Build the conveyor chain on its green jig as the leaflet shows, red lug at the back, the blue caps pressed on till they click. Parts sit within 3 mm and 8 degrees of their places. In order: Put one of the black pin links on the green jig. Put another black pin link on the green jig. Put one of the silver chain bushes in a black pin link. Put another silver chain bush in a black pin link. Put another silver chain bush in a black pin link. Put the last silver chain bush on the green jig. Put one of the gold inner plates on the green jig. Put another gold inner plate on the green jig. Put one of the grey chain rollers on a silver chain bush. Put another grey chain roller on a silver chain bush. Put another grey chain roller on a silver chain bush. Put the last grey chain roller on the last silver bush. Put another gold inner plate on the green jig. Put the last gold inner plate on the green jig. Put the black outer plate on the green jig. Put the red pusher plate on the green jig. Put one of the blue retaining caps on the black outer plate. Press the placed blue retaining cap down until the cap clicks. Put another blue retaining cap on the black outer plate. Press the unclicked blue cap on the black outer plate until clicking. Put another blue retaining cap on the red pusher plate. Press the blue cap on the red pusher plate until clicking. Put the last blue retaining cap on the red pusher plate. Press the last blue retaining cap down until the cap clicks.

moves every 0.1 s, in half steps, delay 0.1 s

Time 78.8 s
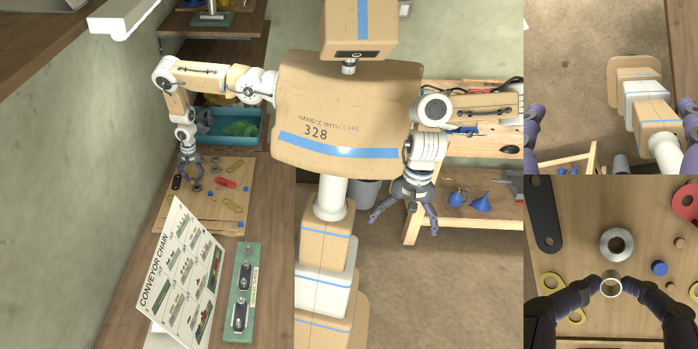C539 R430764574499600500600501491017t500483646i500516646e426640561 L586675423500600500404500529126t500575646i500426647e638600436

R565498416
R565498416
R567498415
R564498418500498500500
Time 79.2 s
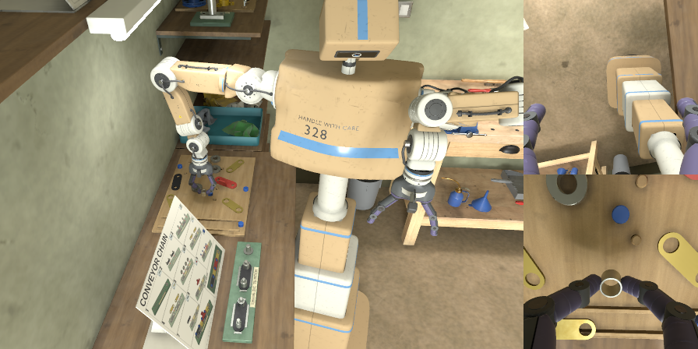C539 R444764555500600500600500491017t500483646i500516646e425640560 L586675423500600500404500529126t500575646i500426647e638600436

R564498415
R567498415
R567498415
R567498415
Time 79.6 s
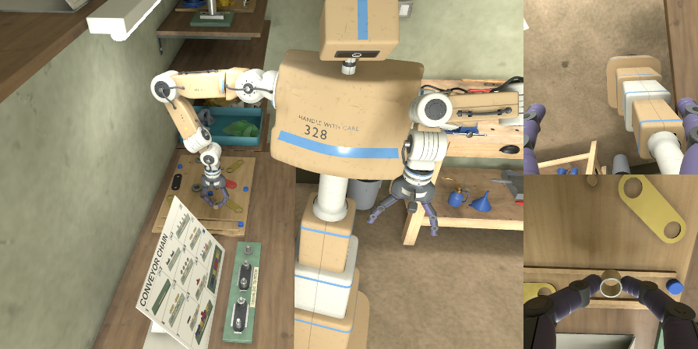C539 R460764534500600500600500492017t500483646i500516646e425652554 L586675423500600500404500529126t500575646i500426647e638600436

R565498416502500499500
R565498416e514580413
R562498419
R561498420
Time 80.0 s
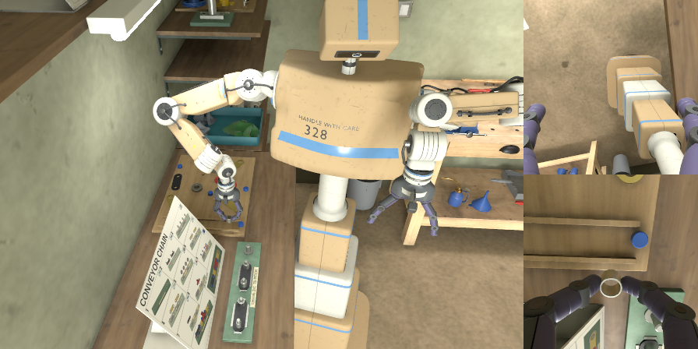C539 R473764515501600499600499492017t500483646i500516646e428669537 L586675423500600500404500529126t500575646i500426647e638600436

R556500430501500502500
R551500440e540540406
R545500448e536520410
R536502456e529506421
